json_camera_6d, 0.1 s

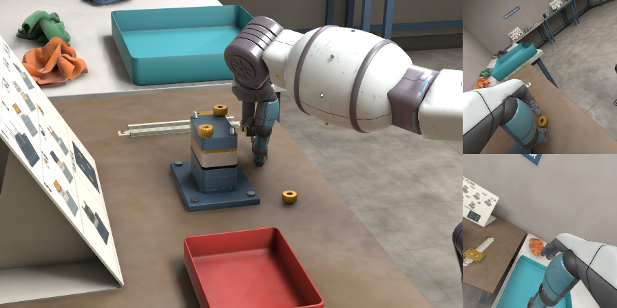R 56 -595 1699, -1 92 40, -99 4 -12, 119, tips 21 -14 152, 30 130 154, 6 130 155. L 49 -8 1417, -1 92 40, 9 40 -91, 18, tips 21 -31 153, 22 -85 155, 9 -55 90. Camera 585, 1 -92 -40
{"right": {"position": [0.056, -0.595, 1.699], "rotation": [0.130, 0.400, -0.907, -0.991, 0.040, -0.124], "gripper": 0.119, "thumb": [0.021, -0.014, 0.152], "index": [0.030, 0.130, 0.154], "middle": [0.006, 0.130, 0.155]}, "left": {"position": [0.049, -0.008, 1.417], "rotation": [0.996, -0.023, 0.087, 0.089, 0.401, -0.912], "gripper": 0.018, "thumb": [0.021, -0.031, 0.153], "index": [0.022, -0.085, 0.155], "middle": [0.009, -0.055, 0.090]}}

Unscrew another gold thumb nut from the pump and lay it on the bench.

{"right": {"position": [0.056, -0.595, 1.699], "rotation": [0.130, 0.400, -0.907, -0.991, 0.040, -0.124], "gripper": 0.119, "thumb": [0.021, -0.014, 0.152], "index": [0.030, 0.130, 0.154], "middle": [0.006, 0.130, 0.155]}, "left": {"position": [0.049, -0.009, 1.416], "rotation": [0.996, -0.024, 0.089, 0.091, 0.400, -0.912], "gripper": 0.018, "thumb": [0.021, -0.031, 0.153], "index": [0.022, -0.085, 0.155], "middle": [0.008, -0.055, 0.092]}}
